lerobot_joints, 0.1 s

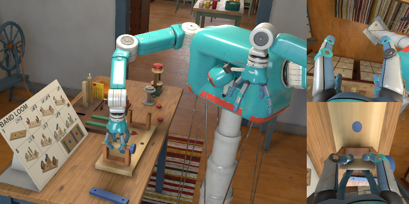R joints 79 36 -91 72 94 -68 -27, 529 -165 110, -1 1 -100, 23 97 0, 34, tips 0 -23 122, 23 0 122, 0 24 122, -24 0 122. L joints 96 75 -60 118 -62 103 -21, 349 270 434, 0 0 -100, 0 -100 0, 126, tips 0 73 123, 73 0 123, 0 -73 123, -73 0 123. Torso joints 547. Base. Camera 1258 755 915, -63 -63 -46, -73 68 6
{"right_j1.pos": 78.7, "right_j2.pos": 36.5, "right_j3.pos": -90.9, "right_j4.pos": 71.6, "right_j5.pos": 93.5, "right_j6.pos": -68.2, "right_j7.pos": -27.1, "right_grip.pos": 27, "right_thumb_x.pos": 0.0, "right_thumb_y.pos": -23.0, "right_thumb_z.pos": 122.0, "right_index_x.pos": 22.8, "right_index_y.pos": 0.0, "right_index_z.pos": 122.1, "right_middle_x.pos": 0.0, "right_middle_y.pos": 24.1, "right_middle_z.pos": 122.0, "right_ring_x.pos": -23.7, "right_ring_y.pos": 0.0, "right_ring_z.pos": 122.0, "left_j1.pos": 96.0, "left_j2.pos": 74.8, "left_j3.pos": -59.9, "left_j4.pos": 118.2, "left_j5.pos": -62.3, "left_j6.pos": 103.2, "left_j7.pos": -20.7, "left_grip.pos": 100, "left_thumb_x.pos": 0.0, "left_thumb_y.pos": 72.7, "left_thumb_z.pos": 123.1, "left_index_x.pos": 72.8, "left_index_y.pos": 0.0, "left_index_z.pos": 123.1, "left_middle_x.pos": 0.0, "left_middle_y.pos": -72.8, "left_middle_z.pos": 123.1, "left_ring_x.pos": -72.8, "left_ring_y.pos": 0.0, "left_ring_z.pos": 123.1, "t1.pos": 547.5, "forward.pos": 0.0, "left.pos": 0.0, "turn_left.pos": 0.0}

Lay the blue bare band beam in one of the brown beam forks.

{"right_j1.pos": 78.5, "right_j2.pos": 36.4, "right_j3.pos": -91.0, "right_j4.pos": 71.5, "right_j5.pos": 93.4, "right_j6.pos": -68.1, "right_j7.pos": -27.1, "right_grip.pos": 15, "right_thumb_x.pos": 0.0, "right_thumb_y.pos": -10.0, "right_thumb_z.pos": 116.1, "right_index_x.pos": 3.8, "right_index_y.pos": -2.0, "right_index_z.pos": 113.1, "right_middle_x.pos": 0.0, "right_middle_y.pos": 4.0, "right_middle_z.pos": 112.9, "right_ring_x.pos": -4.2, "right_ring_y.pos": -1.5, "right_ring_z.pos": 113.0, "left_j1.pos": 95.9, "left_j2.pos": 74.8, "left_j3.pos": -59.9, "left_j4.pos": 118.2, "left_j5.pos": -62.3, "left_j6.pos": 103.2, "left_j7.pos": -20.7, "left_grip.pos": 100, "left_thumb_x.pos": 0.0, "left_thumb_y.pos": 72.7, "left_thumb_z.pos": 123.1, "left_index_x.pos": 72.8, "left_index_y.pos": 0.0, "left_index_z.pos": 123.1, "left_middle_x.pos": 0.0, "left_middle_y.pos": -72.8, "left_middle_z.pos": 123.1, "left_ring_x.pos": -72.8, "left_ring_y.pos": 0.0, "left_ring_z.pos": 123.1, "t1.pos": 547.4, "forward.pos": 0.0, "left.pos": 0.0, "turn_left.pos": 0.0}
